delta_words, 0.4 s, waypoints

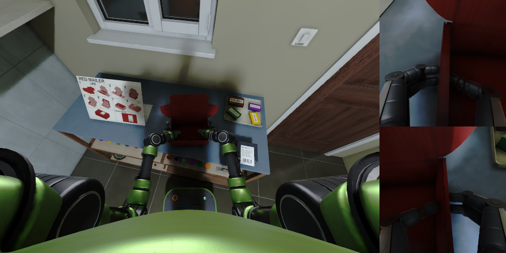R 111 797 448, -3 73 68, 100 2 3, 12, tips 0 -12 123, 12 17 128, -12 17 127. L -120 813 444, 2 73 68, 100 -2 0, 7, tips 0 11 128, 12 -13 131, -12 -13 131. Base. Camera 834, 0 86 50, 100 0 0

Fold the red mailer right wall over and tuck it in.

R right 3 down 13 tipaway 0 close 12t500507499i500491497m500491498 L down 7 tipaway 2 close 2t500499500i500502499m500502498 B500500500
